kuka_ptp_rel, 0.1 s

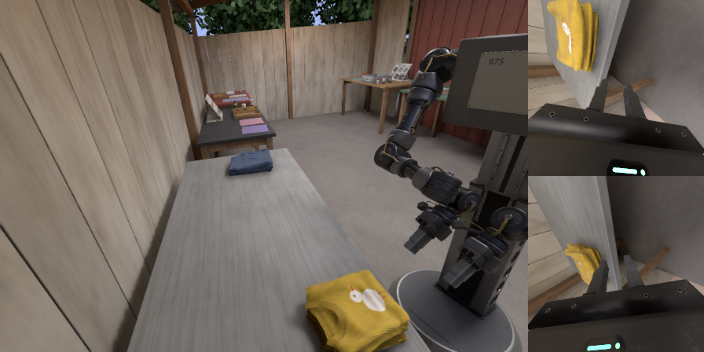R joints 36 0 -75 87 -80 -101 74, 461 -6 79, 71 -14 -69, -68 13 -72, 29. L joints 57 30 -121 109 22 -69 -3, 486 128 79, 70 -14 -70, -68 13 -72, 29. Torso joints 885. Base. Camera 1113 328 680, -38 -81 -45, -88 47 -9

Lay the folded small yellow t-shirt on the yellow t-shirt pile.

END
